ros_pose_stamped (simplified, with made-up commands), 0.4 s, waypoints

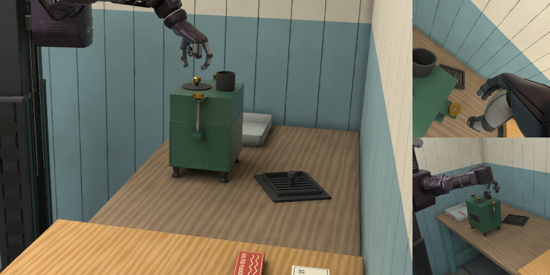R 456 -270 352, 0 0 -100, 94 -35 0, 40, tips 12 13 105, 20 66 105, 5 66 105, -8 34 56, -18 33 51. Base. Camera 516 -1966 683, -1 95 -30, 100 2 3
pose: {position: {x: 0.4565, y: -0.2702, z: 0.3520}, orientation: {x: -0.820, y: -0.572, z: 0.001, w: 0.002}}
gripper: {position: 0.0403}
thumb: {thumb_x: 0.0122, thumb_y: 0.0129, thumb_z: 0.1046}
index: {index_x: 0.0196, index_y: 0.0660, index_z: 0.1051}
middle: {middle_x: 0.0052, middle_y: 0.0656, middle_z: 0.1054}
ring: {ring_x: -0.0083, ring_y: 0.0335, ring_z: 0.0559}
little: {little_x: -0.0180, little_y: 0.0328, little_z: 0.0506}
base: {forward: 0.0000, left: 0.0000, turn_left: 0.000}

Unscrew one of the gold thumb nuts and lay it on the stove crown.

pose: {position: {x: 0.4670, y: -0.2564, z: 0.2963}, orientation: {x: -0.820, y: -0.572, z: 0.001, w: 0.001}}
thumb: {thumb_x: 0.0123, thumb_y: 0.0134, thumb_z: 0.1050}
index: {index_x: 0.0198, index_y: 0.0654, index_z: 0.1059}
middle: {middle_x: 0.0051, middle_y: 0.0658, middle_z: 0.1054}
ring: {ring_x: -0.0083, ring_y: 0.0336, ring_z: 0.0560}
little: {little_x: -0.0178, little_y: 0.0327, little_z: 0.0507}
base: {forward: -0.0001, left: 0.0001, turn_left: 0.000}
